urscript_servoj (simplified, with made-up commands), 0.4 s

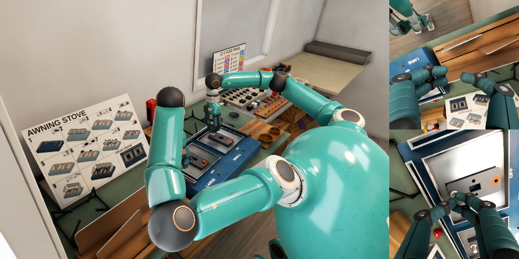R joints 127 37 -80 74 -75 93 68, 545 2 104, -9 0 -100, -99 6 9, 0, tips 0 -4 143, 12 9 146, -12 1 143. L joints 148 120 -87 125 -63 110 116, 329 391 224, 0 0 -100, 25 97 0, 20, tips 0 19 129, 12 -18 131, -12 -18 131. Torso joints 347. Base. Camera -137 725 752, 62 -56 -55, -64 -76 5
right: servoj([2.2128, 0.6456, -1.3960, 1.2924, -1.3073, 1.6208, 1.1946])
right: rq_move(255)
right: set_thumb([0.000, -0.004, 0.143])
right: set_index([0.012, 0.009, 0.146])
right: set_middle([-0.012, 0.001, 0.143])
left: servoj([2.5889, 2.0900, -1.5228, 2.1835, -1.0918, 1.9226, 2.0164])
left: rq_move(214)
left: set_thumb([0.000, 0.019, 0.129])
left: set_index([0.012, -0.018, 0.131])
left: set_middle([-0.012, -0.018, 0.131])
set_torso([0.347])
set_base([0.000, 0.000, 0.0000])

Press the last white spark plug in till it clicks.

right: servoj([2.2121, 0.6504, -1.3957, 1.3020, -1.3066, 1.6193, 1.1991])
right: set_thumb([0.000, -0.005, 0.143])
right: set_index([0.012, 0.010, 0.146])
right: set_middle([-0.012, 0.002, 0.143])
left: servoj([2.5898, 2.0883, -1.5220, 2.1817, -1.0911, 1.9237, 2.0168])
left: set_index([0.012, -0.019, 0.131])
left: set_middle([-0.012, -0.019, 0.131])
